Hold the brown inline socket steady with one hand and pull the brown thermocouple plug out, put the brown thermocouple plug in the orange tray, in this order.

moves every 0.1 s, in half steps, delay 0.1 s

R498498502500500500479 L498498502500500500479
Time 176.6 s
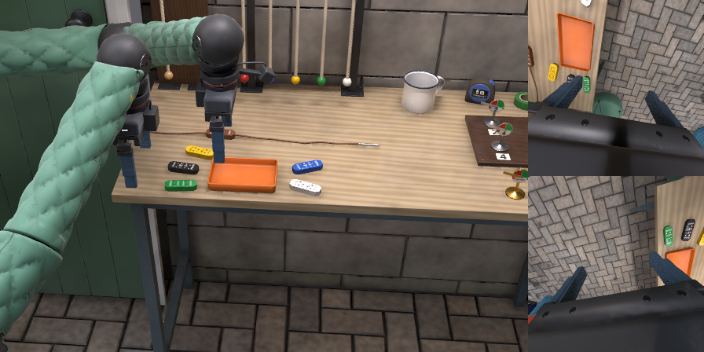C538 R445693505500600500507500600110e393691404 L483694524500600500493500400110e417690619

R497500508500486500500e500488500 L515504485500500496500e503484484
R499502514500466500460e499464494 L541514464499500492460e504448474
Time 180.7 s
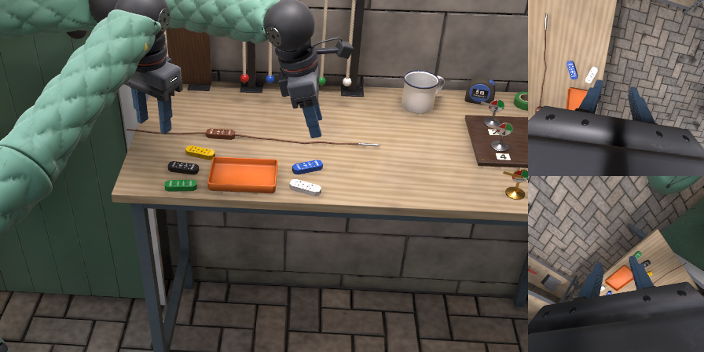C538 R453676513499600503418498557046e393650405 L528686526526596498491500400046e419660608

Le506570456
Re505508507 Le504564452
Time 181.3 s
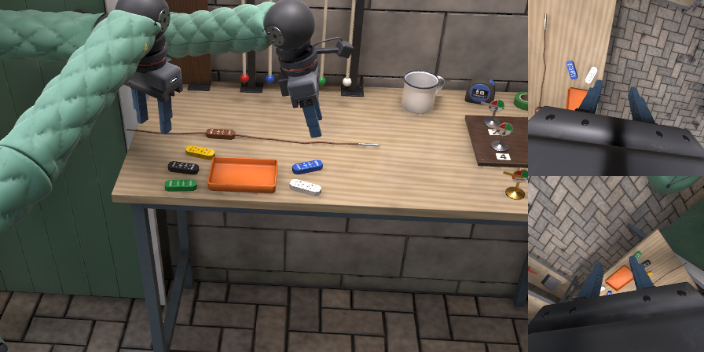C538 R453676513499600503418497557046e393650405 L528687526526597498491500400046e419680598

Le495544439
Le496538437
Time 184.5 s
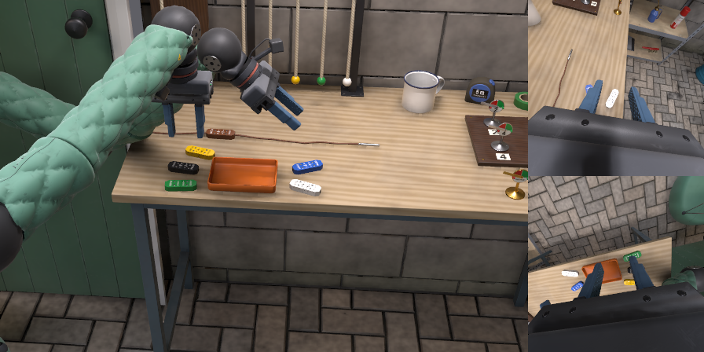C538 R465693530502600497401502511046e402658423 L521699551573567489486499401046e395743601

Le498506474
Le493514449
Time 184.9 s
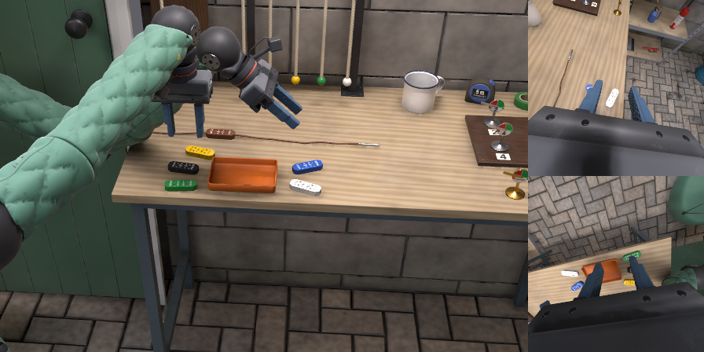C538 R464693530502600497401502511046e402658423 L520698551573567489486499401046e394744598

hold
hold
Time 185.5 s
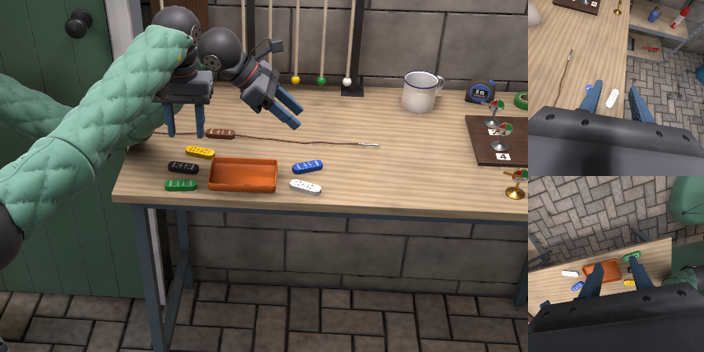C538 R465693530502600497401502511046e402658423 L521698551573567489486499401046e395744598

R496474500e503486508 L498474500e500476496
R496460500e503472508 L496460500e500462496
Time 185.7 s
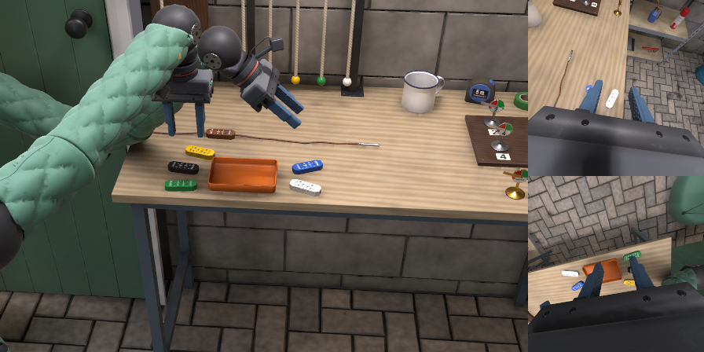C538 R465691530502600497401502511046e402655423 L521696552573567489486499401046e395741598

R496450500e503466508 L496450500e502454496
R498442500e503460510 L498442500e507448495
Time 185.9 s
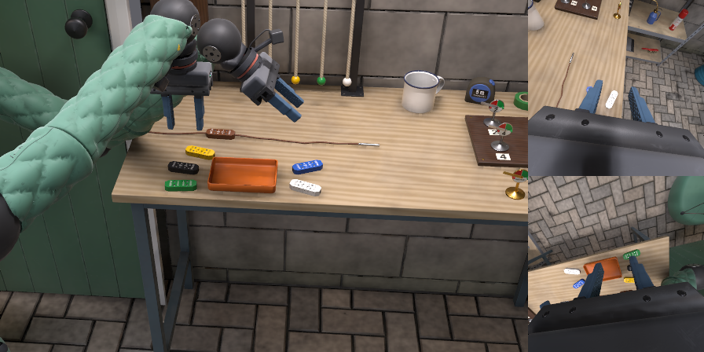C538 R465685530502600497401502511046e402650423 L521691552573567489486499401046e395736598

R498450500e505464510 L498448500e507452495
R498454500e503466510 L498454500e504456496
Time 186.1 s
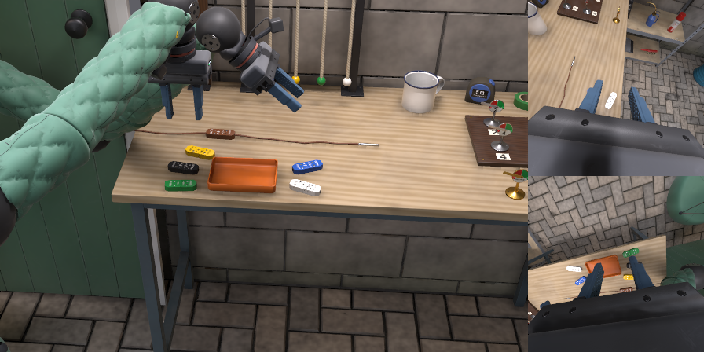C538 R465680530502600497401502511046e402646423 L521685552573567489486499401046e395731598

R498460500e503472510 L498460500e502460496
R498462500e503472508 L498460500e500460496
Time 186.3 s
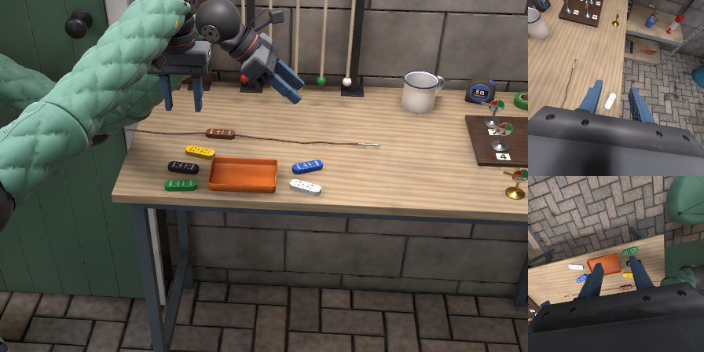C538 R465676530502600497401502511046e402641423 L521681552573567489486499401046e395727598

R498458500e505468510 L498456500e502456496
R498456500e503468510 L496456500e502458496
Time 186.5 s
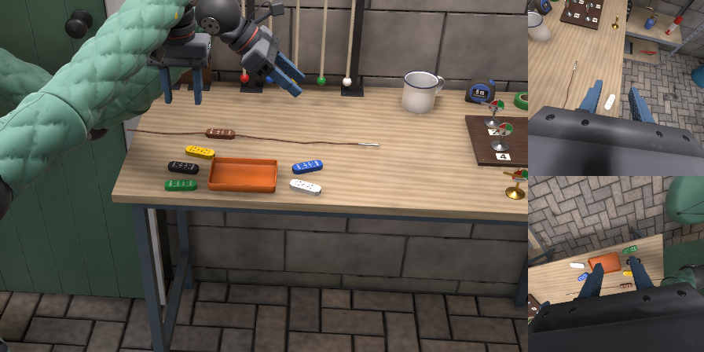C538 R465672530502600497401502511046e402637423 L521677552573567489486499401046e395723598

R496458502e505472510 L496458500e502460496
R496460500e505472510 L498460500e502460496
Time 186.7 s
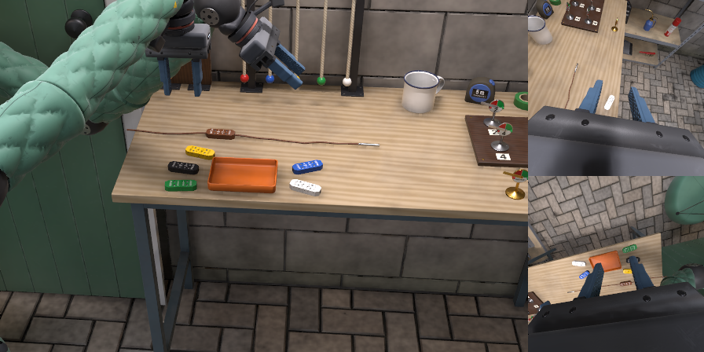C538 R465667530502600497401502511046e402633423 L521673552573567489486499401046e395719598

R498458500e503470508 L498458500e502458496
R498462500e503472508 L498462500e500460496
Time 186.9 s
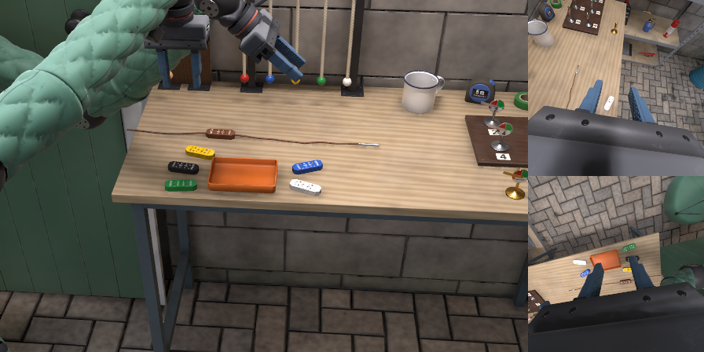C538 R465663530502600497401502511046e402629423 L521669552573567489486499401046e395715598

R498460500e505470510 L498458500e502458496
R496462500e503472508 L498462500e500460496
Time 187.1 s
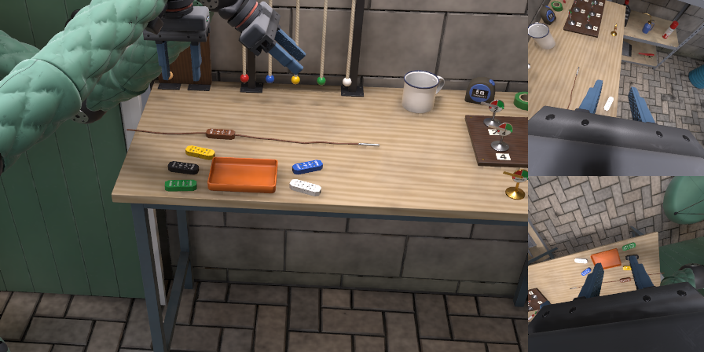C538 R465659530502600497401502511046e402625423 L521665552573567489486499401046e395711598

R496470500e503476508 L496470500e498464498
hold
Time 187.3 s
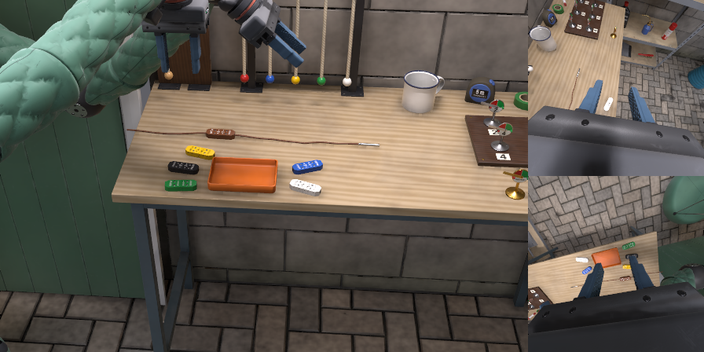C538 R465656530502600497401502511046e402621422 L521661552573567489486499401046e395707598

R498496500
hold
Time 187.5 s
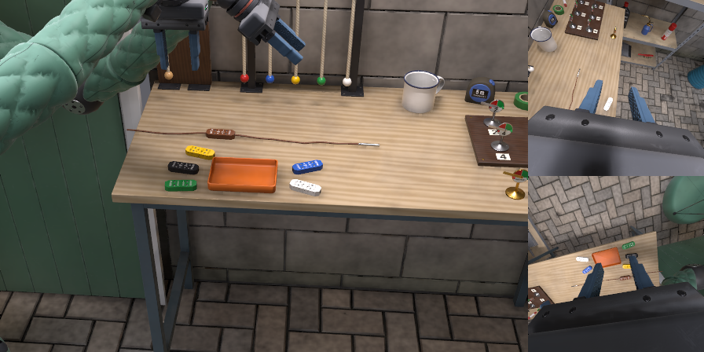C538 R464656530502600497401502511046e402621422 L520662552573567489486499401046e394707598

hold
hold
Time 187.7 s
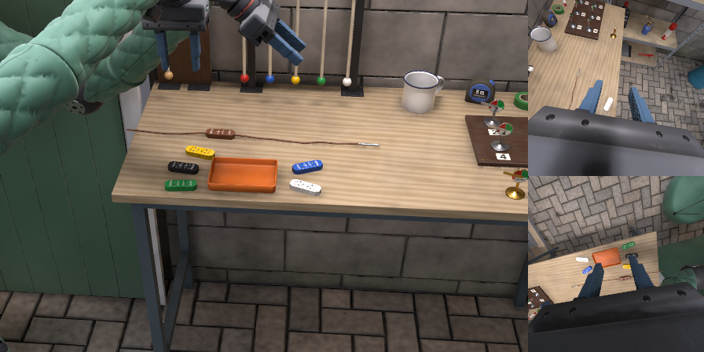C538 R465656530502600497401502511046e402621422 L521662552573567489486499401046e394707598

hold
L498494500e501502472
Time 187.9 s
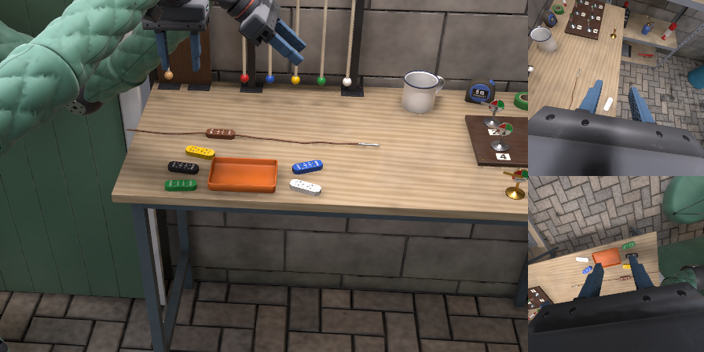C538 R465656530502600497401502511046e402621422 L521661552573567489486499401046e394707598

Le497508447
Le494510435
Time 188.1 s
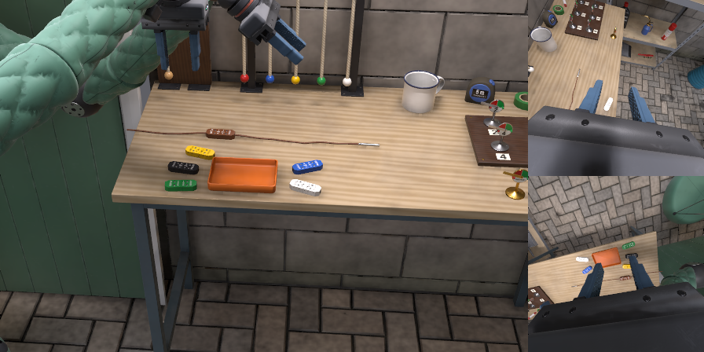C538 R465656530502600497401502511046e402621422 L521661552573567489486499401046e394708593

L498496498e494506437
Le495504445
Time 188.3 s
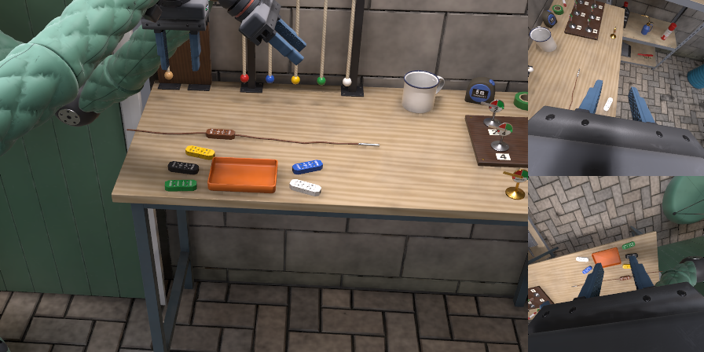C538 R465656530502600497401502511046e402621423 L521661552573567489486499401046e393710586

L496496500
hold
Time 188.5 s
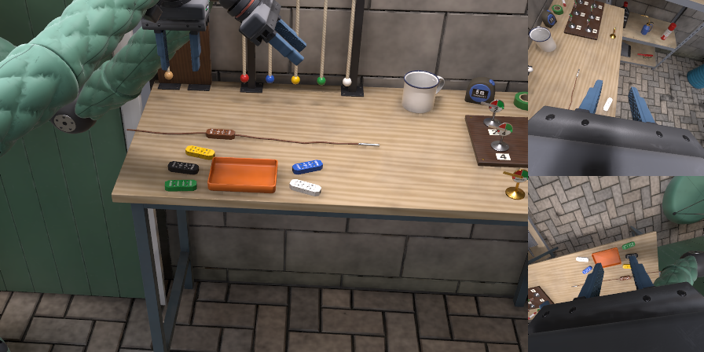C538 R465656529502600498401502511046e402621423 L521661551573567489486499401046e392710583

hold
hold
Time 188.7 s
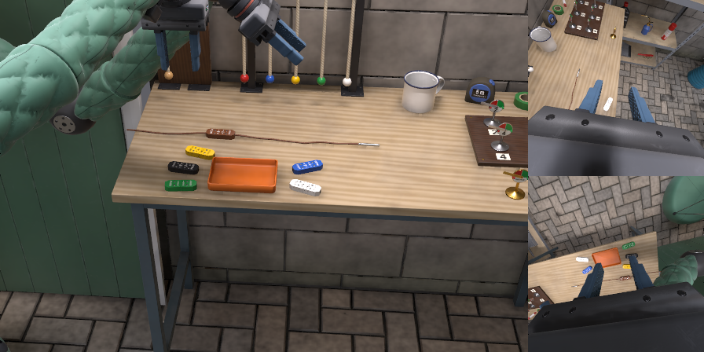C538 R465656530502600497401502511046e402621422 L521661551573567489486499401046e392710583

hold
R498500502 L496498502
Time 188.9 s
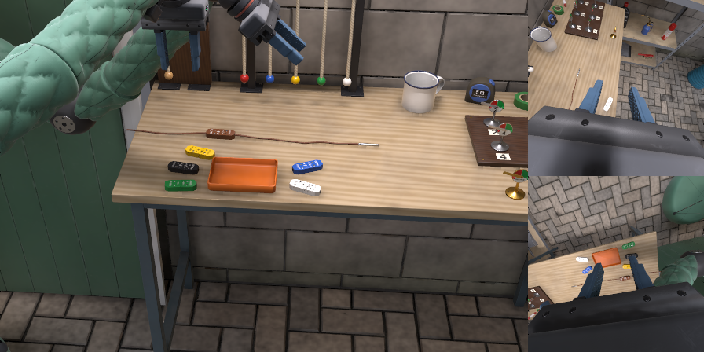C538 R465656530502600497401502511046e402621422 L521661552573567489486499401046e392710583

R506510505 L489502513
R513526509500498500500 L481510530
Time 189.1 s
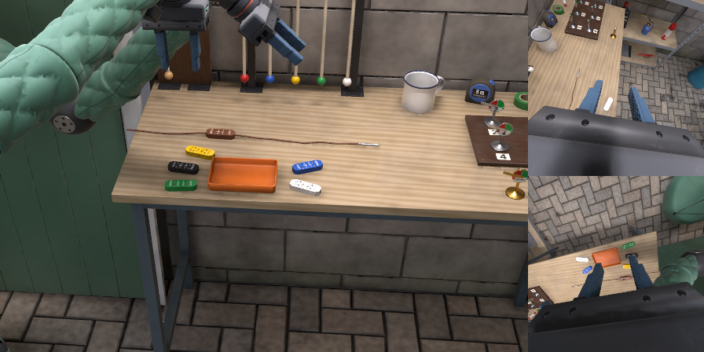C538 R465657530502600498401502511046e402621423 L520662552573567489486499401046e391711584

R526554520500488500500 L467524555
R539578534498474500500 L453536576
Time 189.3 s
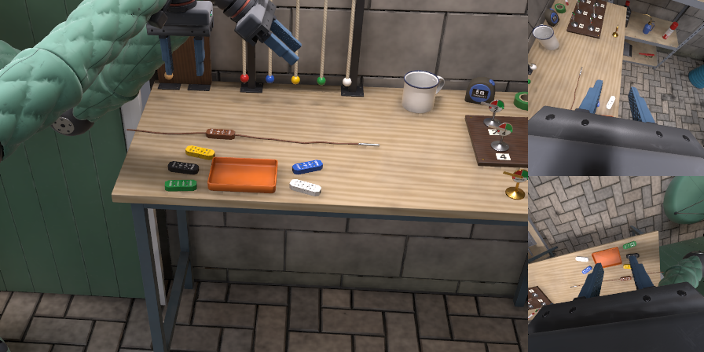C538 R468663532502600498400502507046e403624426 L517664558573567489486499401046e389715587

R544594544498458498500e521548562 L442550589e477528530
R544598552498444498500e518546568 L438558591500500502500e444556547
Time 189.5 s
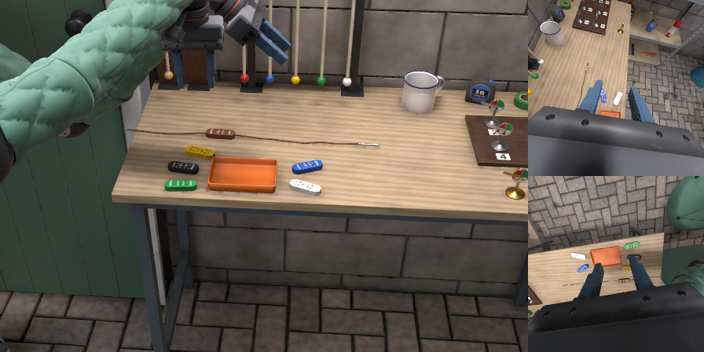C538 R473673536502600497400502492046e405629431 L511670567573568489486499401046e383721592

R541600556498438498500e519552578 L434568586502498502500
R534598563498438498500e517554584 L434574582502498504500
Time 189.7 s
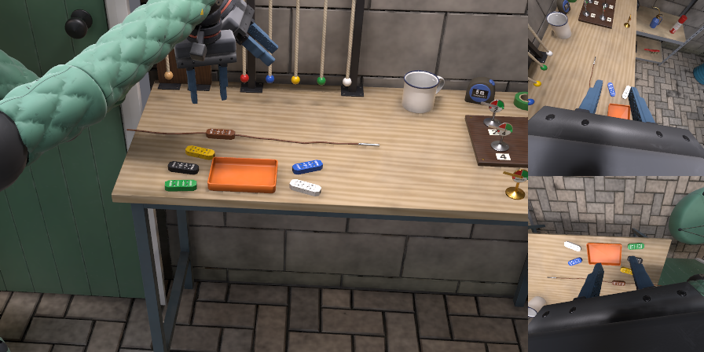C538 R478684542503600497405502470046e407633438 L504678577573568490487499401046e376728598

R530594569500436498500e514552588 L435578571501500506500
R524590572500436498500e512548591 L436582563501500506500
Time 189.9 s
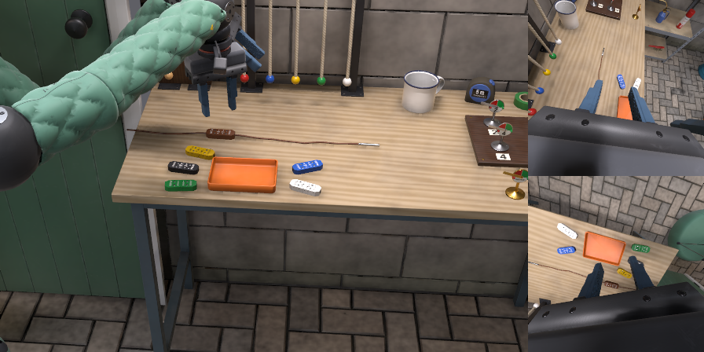C538 R482695550504600497414502448046e408638446 L497686585571570490487499401046e368734603

R519588580498436498500e507548599 L437590557503498506500
R512582585498438498500e504548607 L439592549503498506500
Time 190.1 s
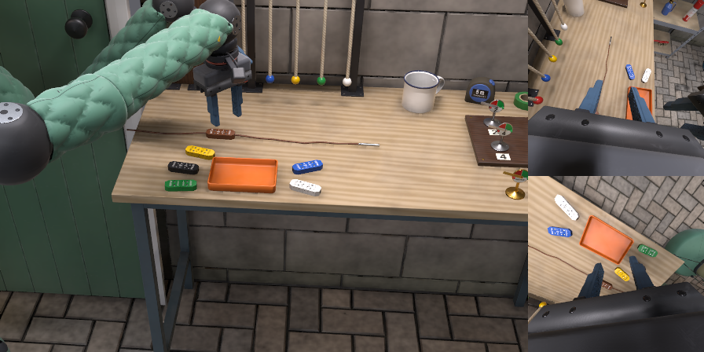C538 R484705558504600498429501430046e409642455 L491696592570571491487500401046e359740608

R506580593500436498500e500546610 L436600538501498506500
R501576597500438496500e496544614 L439600531501498506500
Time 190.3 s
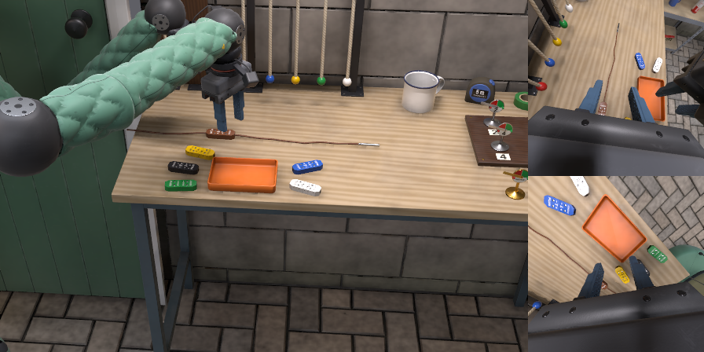C538 R485714569505600498448501415046e409647466 L484707596568573492488500401046e349746611

R497572602500438496500e491544624 L442598519
R491564604498442498500e483542627 L447594511502500502500
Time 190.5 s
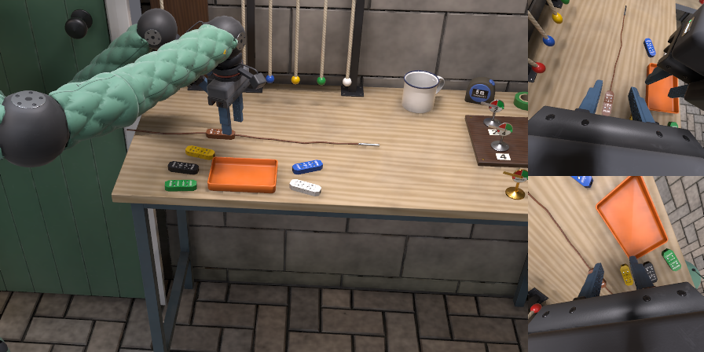C538 R485723580506600499469501405046e409650478 L478718599567574493489500401046e338751612

R488552589498460498500e480536615 L459574504
R487540577500478498500e479530605 L470554499
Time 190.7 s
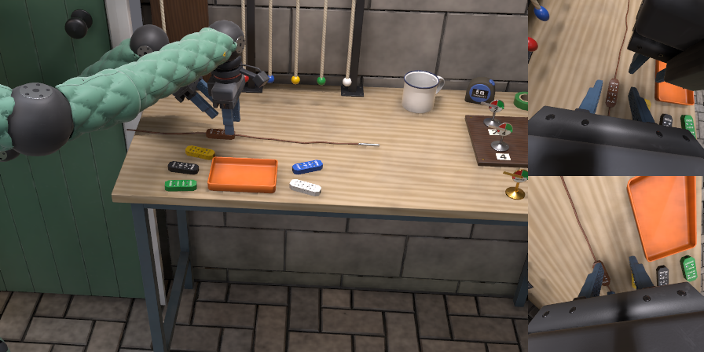C538 R484729590506600499484500401046e407654488 L473727600567574493488501401046e330754613

R491526551502490498500 L482530496
R493512530 L490510497
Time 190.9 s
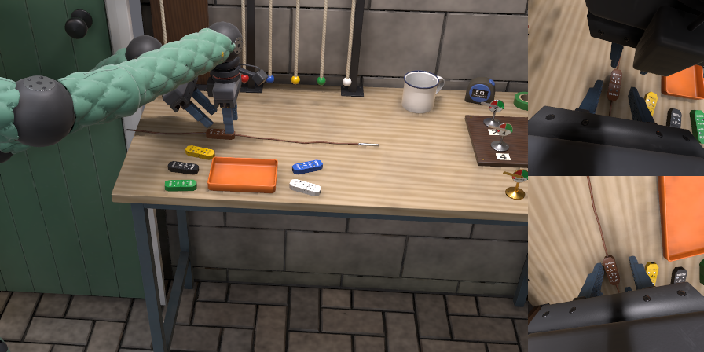C538 R483732597506600500489501401046e405655495 L471731600567574493488501401046e327755612

R495502512
R496498504 L498496498
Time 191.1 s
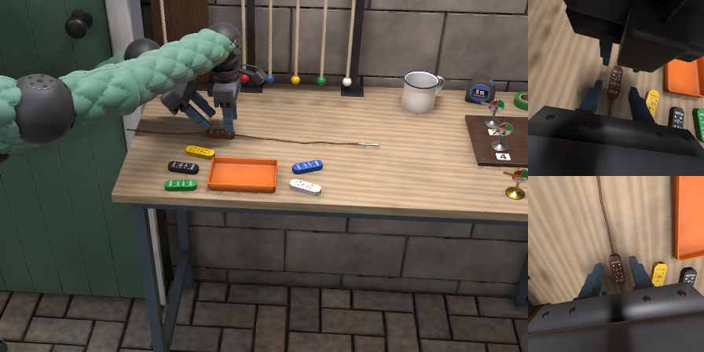C538 R483733598506600500489501401046e405656497 L471732600567574493488501401046e326755612

hold
hold
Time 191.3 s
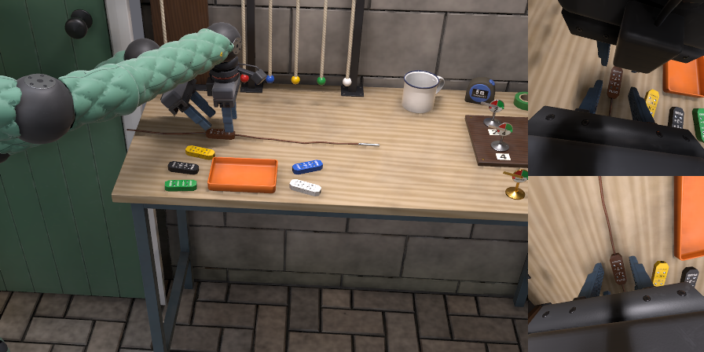C538 R483733599507600500489501401046e405656497 L471732600567574493488501401046e326755613

hold
L498496498
L498496500
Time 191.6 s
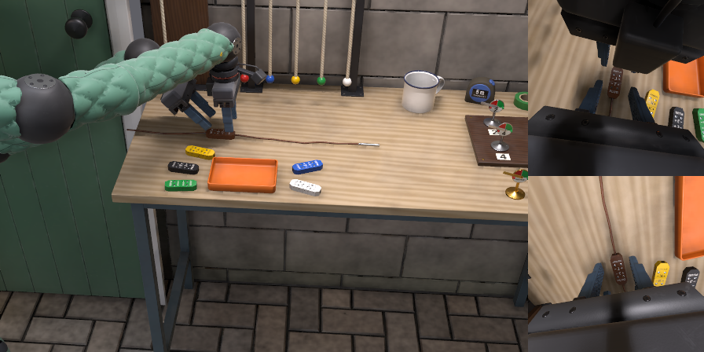C538 R483733599507600500489501401046e405656497 L471732600567574493488501401046e326755613

hold
hold
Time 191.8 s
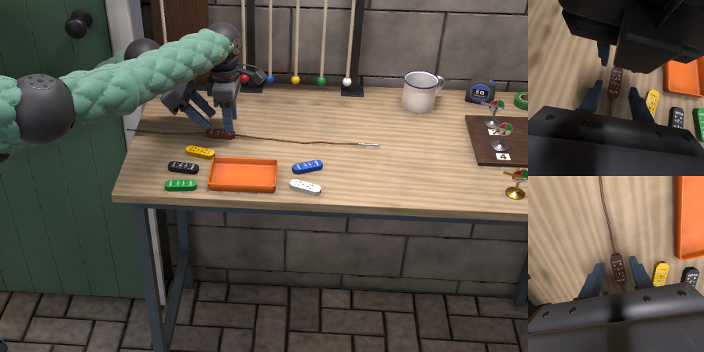C538 R483733598507600500489501401046e405656497 L471732600567574493488501401046e326755613

hold
R492512499500502500500 L500512498
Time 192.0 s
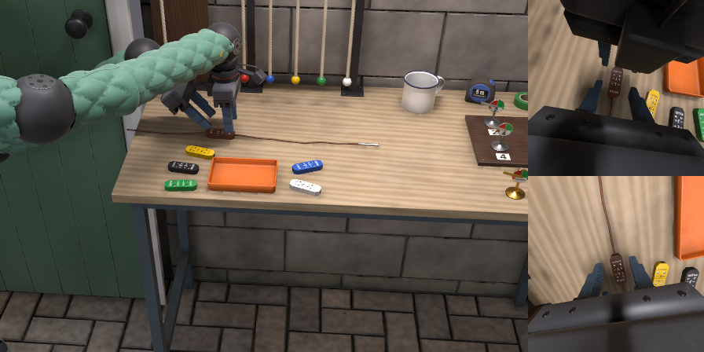C538 R483733598507600500489501401046e405656497 L471732600567574493488501401046e326755613

R488528501 L502528498502500502500
R490532499 L502532498
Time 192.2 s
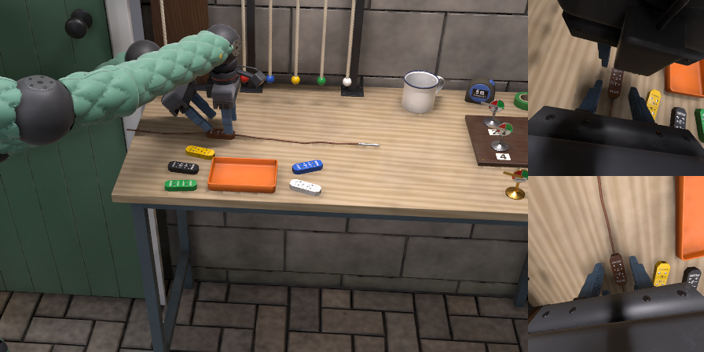C538 R482737599506600500488501401046e404658497 L471735600566575493488501401046e325756613

R496524498 L500526498500500500500
R496516498 L498518498
